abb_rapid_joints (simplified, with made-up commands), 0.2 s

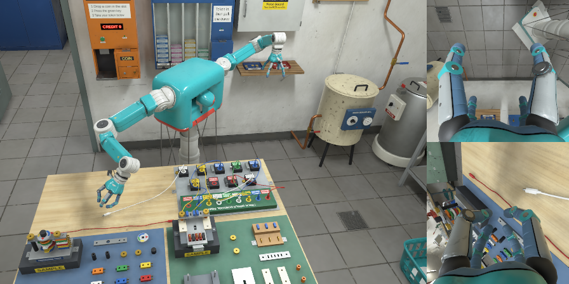R joints -33 73 32 94 38 -94 -40, 169 -810 121, -22 -61 -76, 86 25 -45, 30, tips 0 -22 123, 22 0 123, 0 22 123, -22 0 124. L joints 66 97 -29 111 -64 115 -49, 327 425 364, 0 0 -100, 0 -100 0, 126, tips 0 73 123, 73 0 123, 0 -73 123, -73 0 123. Torso joints 490. Base. Camera 1132 -1393 1267, -45 66 -60, 81 59 4
T_ROB_R: MoveAbsJ [-33.0,73.2,32.0,94.0,37.9,-93.8,-39.7], v10, fine, tool0;
T_ROB_R: g_MoveTo 30.0;
T_ROB_R: Set_thumb [0.0,-21.7,123.3];
T_ROB_R: Set_index [22.1,0.0,123.2];
T_ROB_R: Set_middle [0.0,21.7,123.1];
T_ROB_R: Set_ring [-21.9,0.0,123.5];
T_ROB_L: MoveAbsJ [65.7,96.8,-28.7,111.1,-63.9,115.3,-49.3], v10, fine, tool0;
T_ROB_L: g_MoveTo 126.1;
T_ROB_L: Set_thumb [0.0,72.7,123.1];
T_ROB_L: Set_index [72.8,0.0,123.1];
T_ROB_L: Set_middle [0.0,-72.8,123.1];
T_ROB_L: Set_ring [-72.8,0.0,123.1];
Set_torso [490.2];
Set_base [0.0,0.0,0.0];

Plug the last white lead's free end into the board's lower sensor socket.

T_ROB_R: MoveAbsJ [-34.0,72.0,31.8,95.3,37.1,-93.0,-39.3], v60, fine, tool0;
T_ROB_R: g_MoveTo 29.8;
T_ROB_R: Set_thumb [0.0,-22.2,123.5];
T_ROB_R: Set_index [22.2,0.0,123.0];
T_ROB_R: Set_middle [0.0,22.1,123.2];
T_ROB_R: Set_ring [-21.8,0.0,123.7];
T_ROB_L: MoveAbsJ [65.6,96.9,-28.7,111.1,-63.9,115.3,-49.3], v10, fine, tool0;
